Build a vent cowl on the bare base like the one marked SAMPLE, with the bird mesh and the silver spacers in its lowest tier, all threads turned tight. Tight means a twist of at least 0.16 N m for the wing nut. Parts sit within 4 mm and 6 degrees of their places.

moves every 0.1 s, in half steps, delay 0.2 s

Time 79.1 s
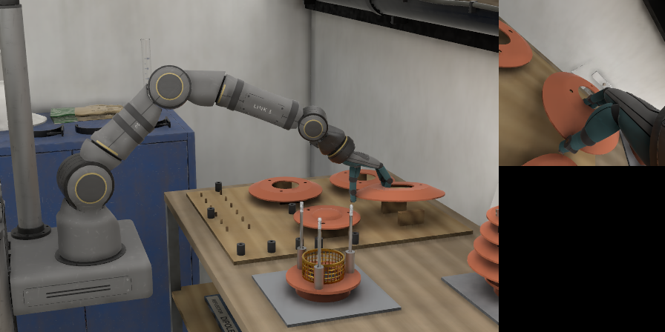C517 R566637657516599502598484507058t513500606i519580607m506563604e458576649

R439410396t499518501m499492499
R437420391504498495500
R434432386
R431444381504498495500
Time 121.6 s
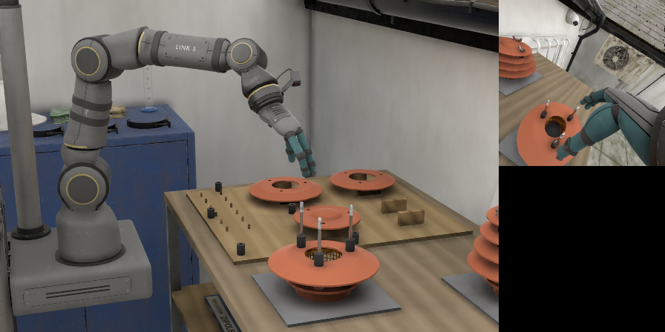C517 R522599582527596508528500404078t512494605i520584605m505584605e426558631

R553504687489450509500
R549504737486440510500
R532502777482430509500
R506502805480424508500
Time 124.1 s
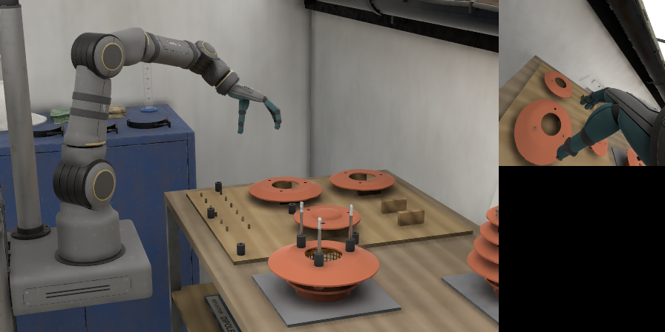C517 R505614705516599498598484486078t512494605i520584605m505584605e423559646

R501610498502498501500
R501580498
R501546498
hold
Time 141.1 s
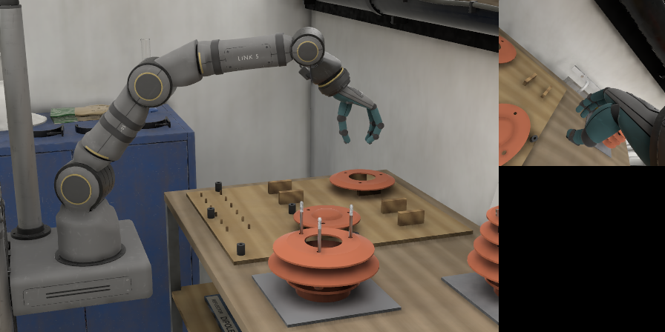C517 R554599627500600500599500511032t513518604i520562605m505562605e453569628

R500642500
R498652499
R498652499
R498640499
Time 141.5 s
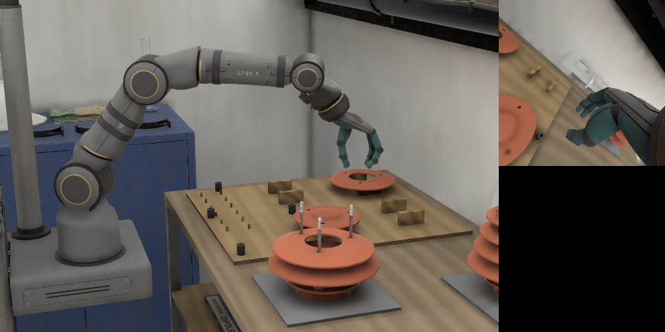C517 R554615627500600500599500511032t513518604i520562605m505562605e451568628

R500614500
R500580500
R498546499
R500522500
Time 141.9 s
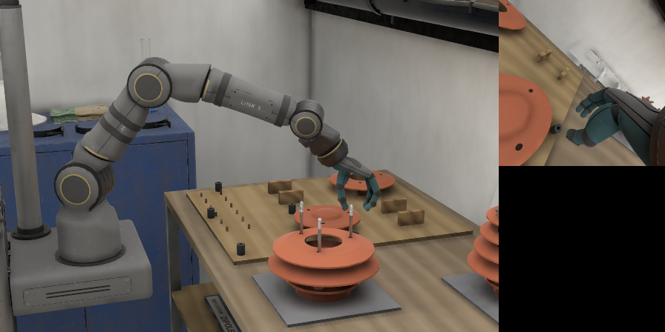C517 R554637627500600500599500511032t513518604i520562605m505562605e453570627

hold
hold
hold
hold
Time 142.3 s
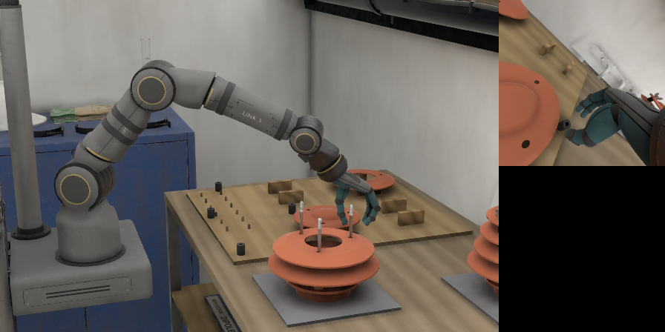C517 R554643627500600500599500511032t513518604i520562605m505562605e454571627

hold
R500516500t500504500i500495500m500495500
R500534500
R499548502m500495500
R499548502498500499500t500500501i500499500m500499500
R499534502t500505499i500497499m500497499
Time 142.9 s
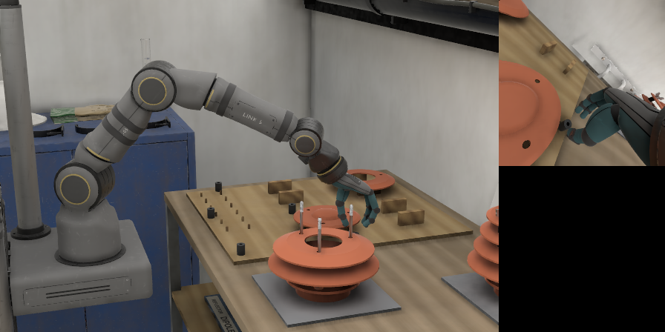C517 R554645627500600500599500511026t513520604i520559605m505558605e455571626

R500518500t500499500i500501500m500499500
Rt500505499i500497500m500497499
Rt500499501i500500501m500501501
Rt500503500i500499500m500499500
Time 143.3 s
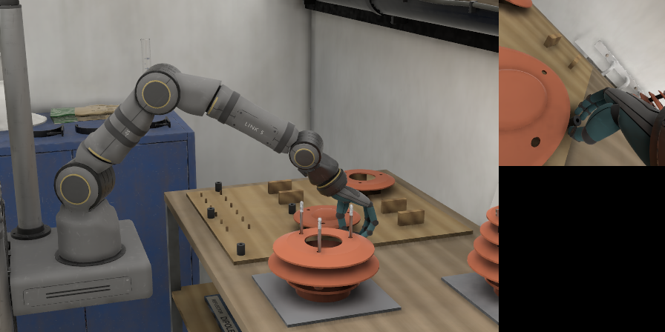C517 R554651627500600499599500511020t513523604i520556605m505555605e456573626

Rt500499500m500501500
Rt501505500i498496500m498496500
Rt500505501
Rm498496501
Rt500506500i499496500m500496500
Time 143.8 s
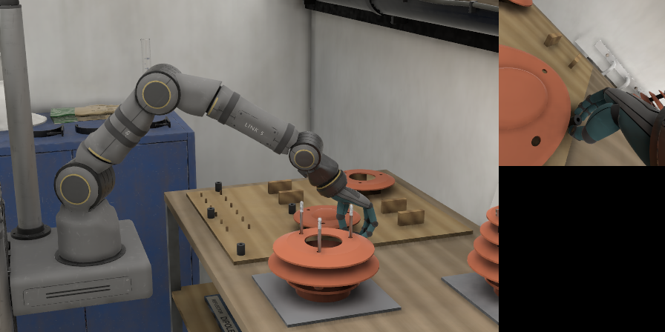C517 R554651627500600499599500511018t513524604i519555605m505555605e457573626

Rt501509499m500496500
Rt501511498i500496500
Rt501513497m500497500
Rt500512497m500495499
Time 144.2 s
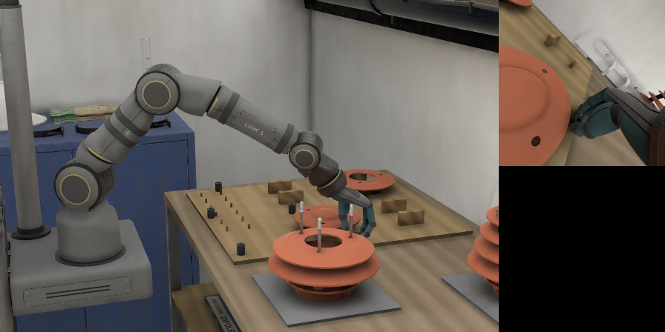C517 R554651627500600499599500511010t513528605i518553606m503550606e457573626

Rt499509497i500494499m500493497
Rt498506498m501492496
hold
hold
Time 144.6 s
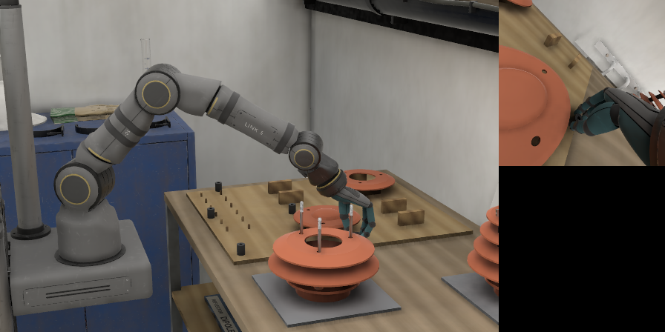C517 R554651627500600499599500511008t513531605i519555607m503549606e456573626

R500482500
R499462496500502500500t498504498m499499499
R495434475500508500500
R491414451502514501500t498504498
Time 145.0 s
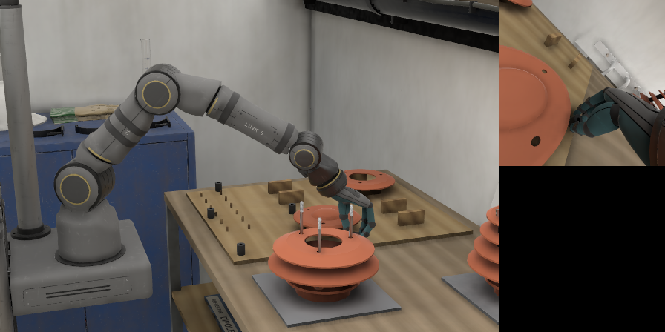C517 R554651627500600499599500511009t512529606i519553607m504548606e456573626

R486406420502524501500t500507498m500497499
R483406398502530501500t501509497i500496499m500496499
R479412384500534500500t502512496m501495498
R477412377500536500500
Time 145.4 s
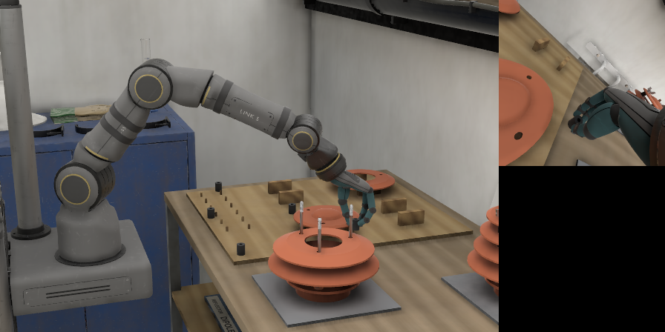C517 R553639621500600500600500505009t509529605i519552607m503549605e453570626

R476414374500538500500
R478414375500538500500t501504500m501498499
R478414375500538500500t501505500m501496499
R478416379500536500500t502505500m501495498
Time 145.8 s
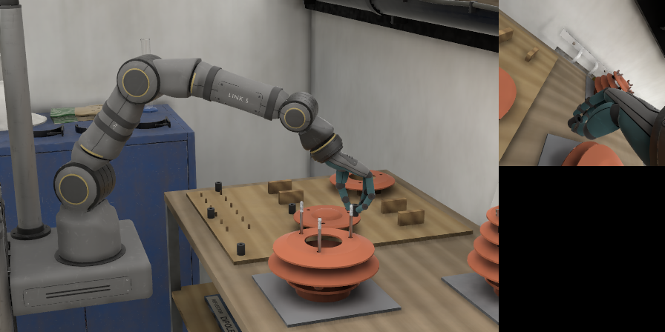C517 R550626603500600500599500487008t510530604i520552607m503549606e449567624

R480426393500532500500t502509498m501494497
R485440411500526500500t503512497m500493497
R489466437500518500500t502511497m500493496
R493488462
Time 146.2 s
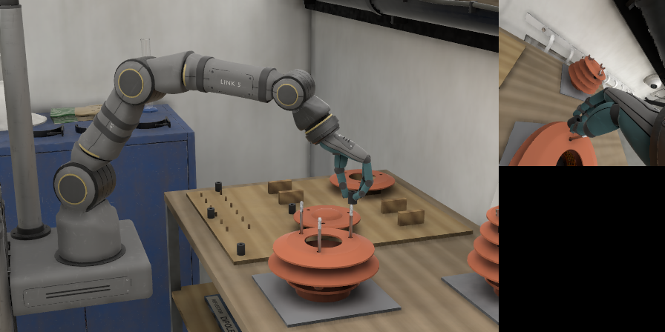C517 R546613584500600501595500467009t511529606i520552607m504548606e449568621

R497502482
hold
hold
hold
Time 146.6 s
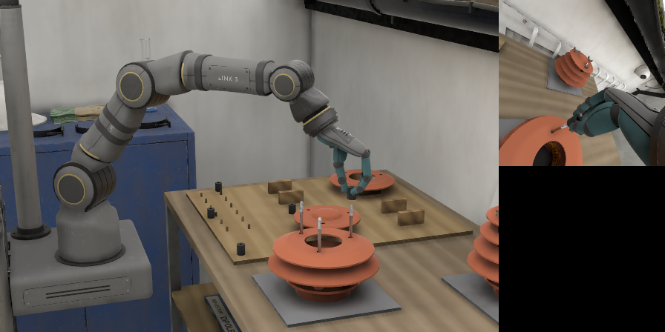C517 R545609576501600501592500460008t513529606i520552607m504548605e450569619

R500500500
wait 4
R500504500503502497500
R500508500509502492500
R498512499
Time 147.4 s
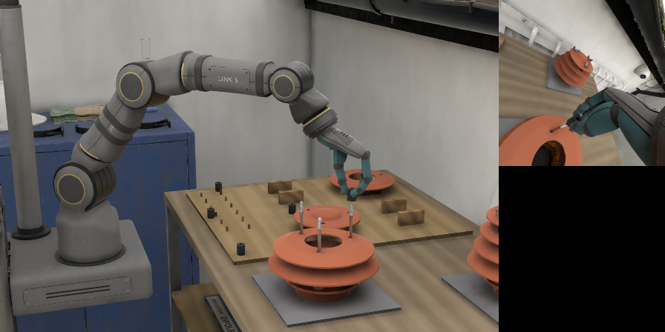C517 R544609576501600500592500460008t513529606i520552607m504548605e450569619

R500514500506500494500
R500516500
R500516500
R500516500
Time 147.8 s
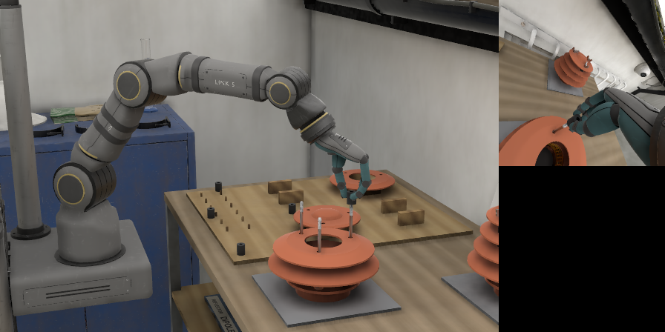C517 R544611576504600504591498459008t513529606i520552607m504548605e448568619

R500512500
hold
hold
hold
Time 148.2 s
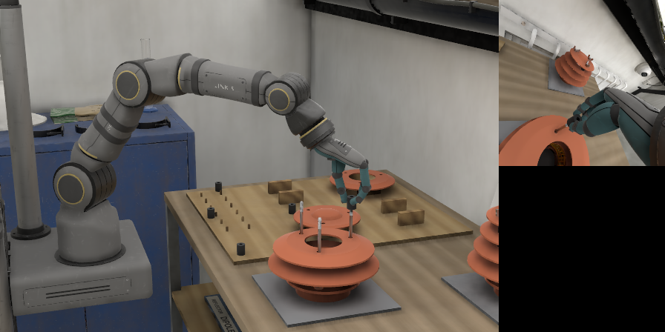C517 R544614576505600505591498459008t513529606i520552607m504547605e448568619

hold
R502514501499500502500
R502530501499500504500
R502556501496500507500
R502570501494500506500
R502568501494498506500
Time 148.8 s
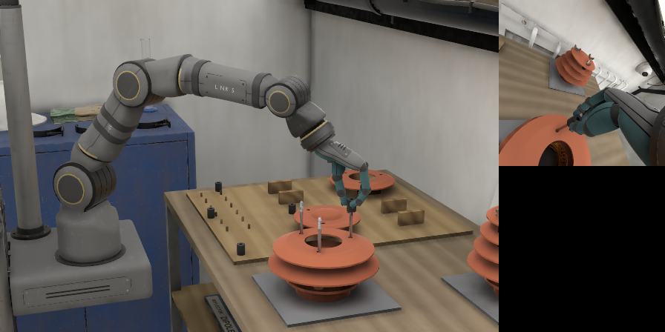C517 R544615576504600504591498459008t513529606i520552607m504547605e448568619

R502554501494498504500
R502532501
hold
R500506500
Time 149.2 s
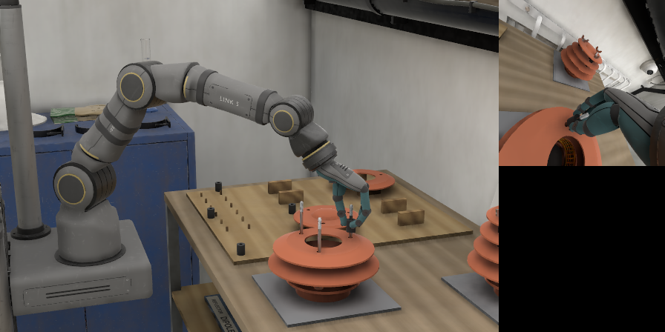C517 R545625576500600501592500460008t513529606i520552607m504547605e450569619

hold
hold
hold
Rt499501499i500498499m500500501
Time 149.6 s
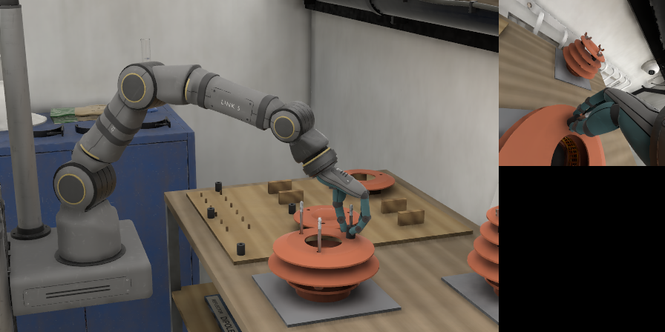C517 R544627576500600501592500460008t513529606i520552607m504547605e450570619

R500500500500498500500t499500500i500499500m500499500
R500498500500500500500t500499500i500501500m500501500
R502494501t500499500i499502500m500501499
R502480501t500498500i499503500m500503500
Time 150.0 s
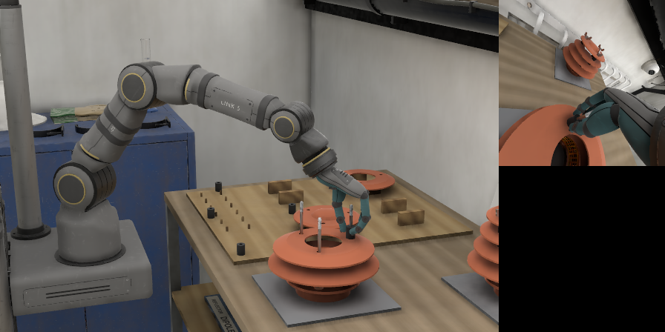C517 R544627576500600501592500461010t513528606i520553607m504548605e450570619

R502460501t500498500i499503500m500503500
R500432500t500492499i500506499m500509500
R499412502t500489499i500508499m501513500
R498418514t500492499i501506499m501510500
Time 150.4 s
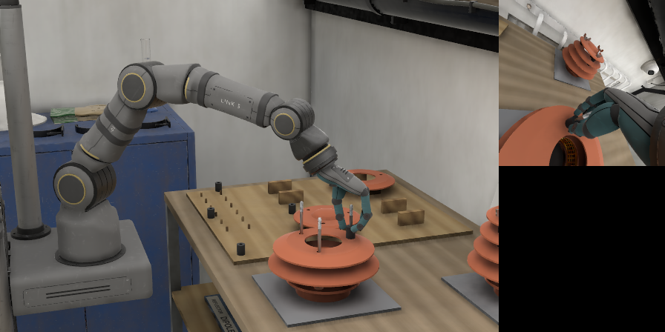C517 R545625576500600501592500460014t513526606i519556607m504551605e450569619

R494440532500498500500i501503499m501505500
R485476565499494502500
R479504596499490502500
R475524622500488500500
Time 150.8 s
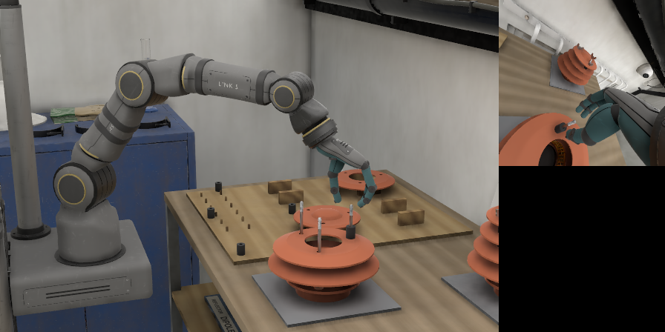C517 R544613577500600501592500460032t513517605i520562606m505562605e449568620

R471534636500486500500
R469538641500486500500i500499500
R468540643500484500500
R470540644500484500500
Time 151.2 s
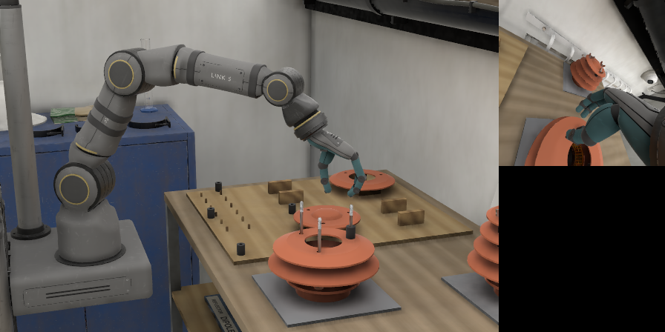C517 R541615594500600500594500466032t513517605i520562605m505562605e442563626

R470538644500484500500
R470538644500486500500
R470538644502486501500
R470538644502486501500
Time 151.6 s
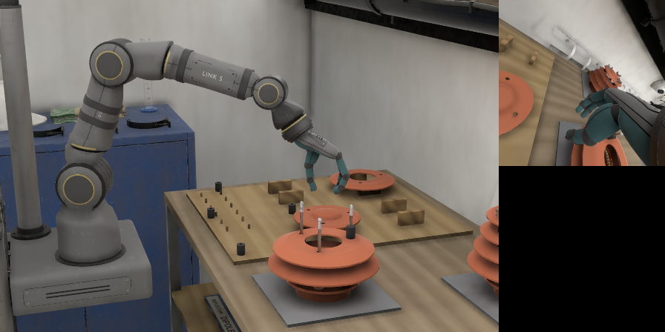C517 R536621616500600500596500473032t513517605i520561605m505562605e434560632

R470540644501486503500
R471538642499486502500
R471538642500484500500
R469538641500484500500
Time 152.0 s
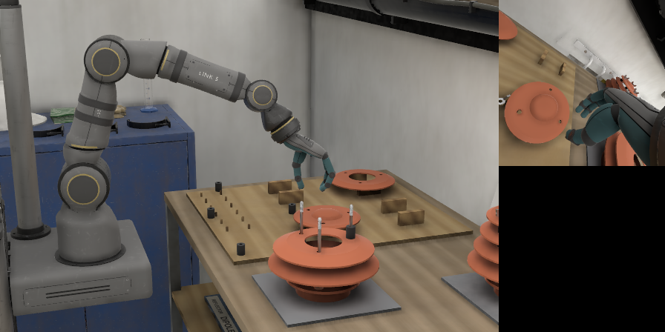C517 R532627638500600500598500481032t513517605i520561605m505562605e430559635

R469540639500484500500
R472546624500488500500
R478552600500490500500
R487552565
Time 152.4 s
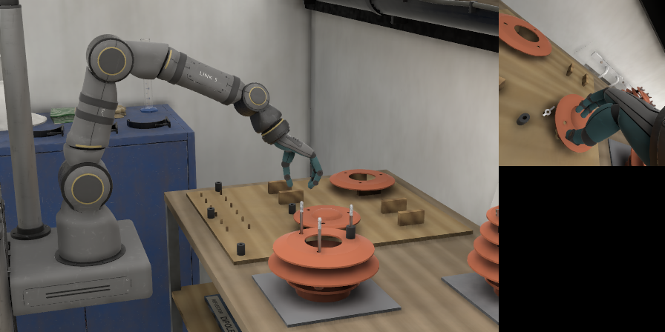C517 R527633660500600500599500489032t513517605i520561605m505562605e430559639

R493546535
R498530514502498501500
hold
R501506498
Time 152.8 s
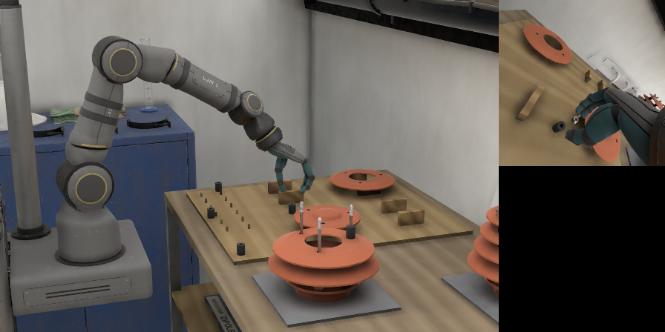C517 R524641673500600499600500493032t513517605i520561605m505562605e434560642

hold
hold
hold
hold
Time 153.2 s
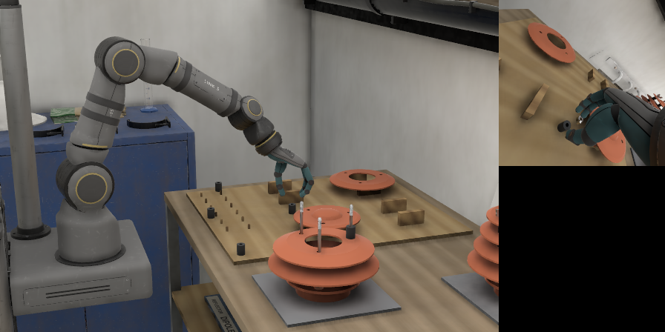C517 R524643674500600500600500493032t513517605i520561605m505562605e434561643

R500518500t500506500i500495500m500495500
R498534499
R498548499
R500546500t500504499i500499500
R500534500t500508498i500497499m500497499
